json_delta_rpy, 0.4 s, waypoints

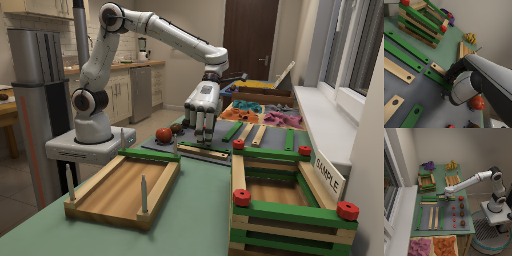R 597 -135 48, 0 0 -100, -15 -99 0, 29, tips 21 41 176, 34 92 178, 9 91 178, -14 57 94, -30 55 84. Base. Camera 689 -908 347, -18 93 -32, 98 20 4

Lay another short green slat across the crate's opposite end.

{"arm": {"position": {"x": 0.5, "y": 4.0, "z": -8.2}, "rotation": {"roll": -0.2, "pitch": 0.0, "yaw": 0.0}, "thumb": {"thumb_x": 0.1, "thumb_y": -0.2, "thumb_z": 0.0}, "index": {"index_x": 0.0, "index_y": 0.1, "index_z": 0.0}, "middle": {"middle_x": 0.0, "middle_y": -0.9, "middle_z": -0.1}, "ring": {"ring_x": -0.1, "ring_y": 0.1, "ring_z": -0.1}, "little": {"little_x": 0.3, "little_y": 0.2, "little_z": -0.5}}, "base": {"forward": 0.0, "left": -0.2, "turn_left": 0.0}}
